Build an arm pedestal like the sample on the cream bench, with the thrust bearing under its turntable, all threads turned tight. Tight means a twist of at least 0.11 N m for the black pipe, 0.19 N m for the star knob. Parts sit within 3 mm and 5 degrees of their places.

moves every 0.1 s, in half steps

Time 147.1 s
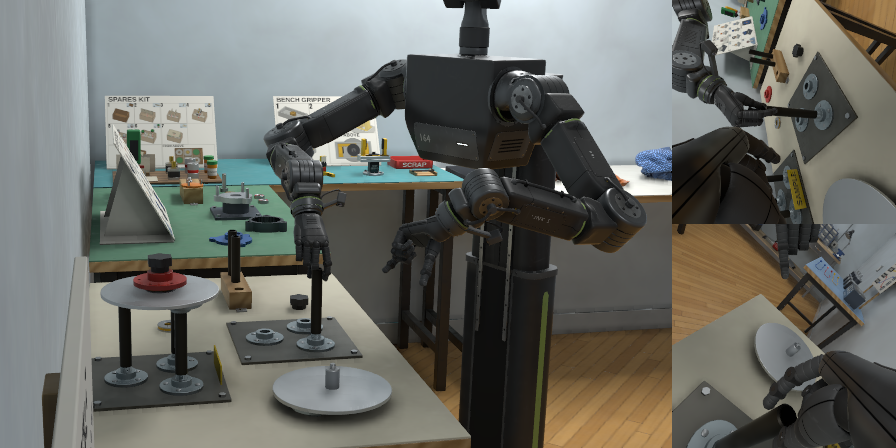C512 R493622702500600500521500402002t502528606i525549605m505538558r492535552l482534547e474572798 L532610661454582465560500420061t513511603i513411604m505463563r492466556l482467550e630588686

Rt510508499i495493498
R503500501
Rt509507498i495494497
Rt510508498i495494497
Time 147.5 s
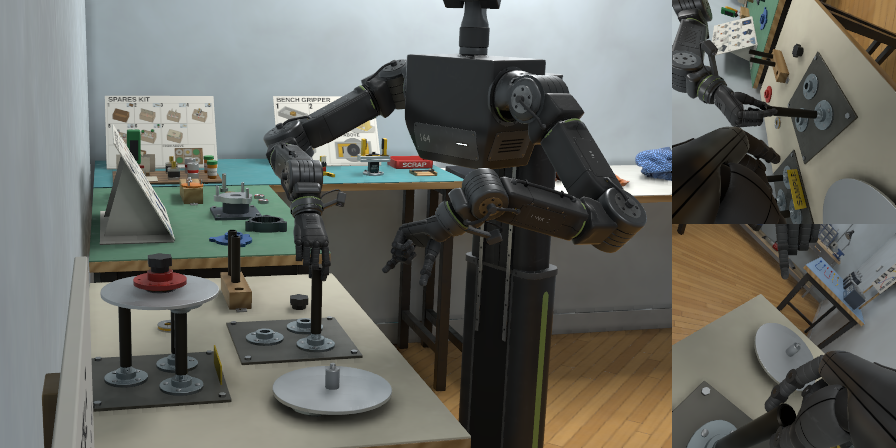C512 R493622702500600499521499402003t505528606i523549605m505538558r492535552l482534547e474572798 L532610660454582465560500420061t513511603i513411604m505463563r492466556l482467550e630588686

Rt510509497i494494497
Rt510510497i494493497
Rt510511497i495492497
Rt509512496i496491497
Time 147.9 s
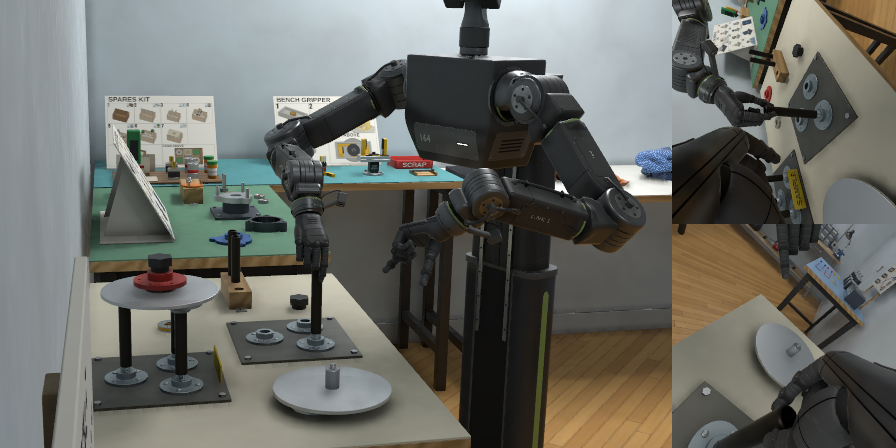C512 R493622702500600499521500402008t511525606i516553605m505538558r492535552l482534547e474572797 L532610660454582465560500420061t513511603i513411604m505463563r492466556l482467550e630588686

hold
Rt503501499i498501500
Rt501497500i499504500
Rt500497500i499504500
